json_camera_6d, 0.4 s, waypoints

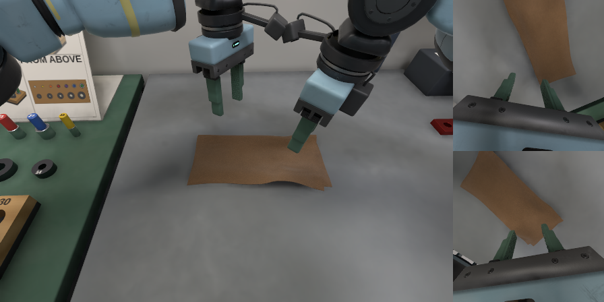R 129 -29 372, -12 61 78, 59 -59 55, 52. L 2 -97 426, 7 72 69, -60 58 -55, 53. Base. Head 0 50. Camera 348, 0 -64 -77
{"right": {"position": [0.129, -0.029, 0.372], "rotation": [-0.802, -0.522, 0.290, 0.586, -0.593, 0.553], "gripper": 0.052}, "left": {"position": [0.002, -0.097, 0.426], "rotation": [0.798, 0.372, -0.474, -0.599, 0.581, -0.551], "gripper": 0.053}, "base": [0.000, 0.000, 0.000], "head": [0.000, 0.872]}

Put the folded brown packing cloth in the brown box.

{"right": {"position": [0.112, -0.014, 0.359], "rotation": [-0.636, -0.672, 0.380, 0.765, -0.487, 0.421], "gripper": 0.060}, "left": {"position": [0.019, -0.096, 0.427], "rotation": [0.629, 0.502, -0.594, -0.773, 0.487, -0.407], "gripper": 0.060}, "base": [0.000, 0.000, 0.000], "head": [0.000, 0.872]}
